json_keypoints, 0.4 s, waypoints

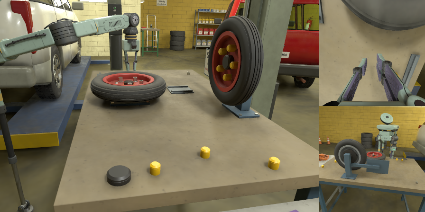R 782 328 95, 0 0 -100, -90 -44 0, 25. Base. Camera 1092 -911 357, -11 93 -35, 99 13 3
{"arm": {"points": [781.3, 328.2, 215.5, 802.0, 338.2, 95.6, 761.4, 318.5, 95.4]}, "base": [0.0, 0.0, 0.000]}

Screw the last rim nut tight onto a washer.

{"arm": {"points": [781.8, 328.5, 215.2, 802.4, 338.5, 95.3, 761.8, 318.8, 95.1]}, "base": [32.6, 25.6, 0.000]}
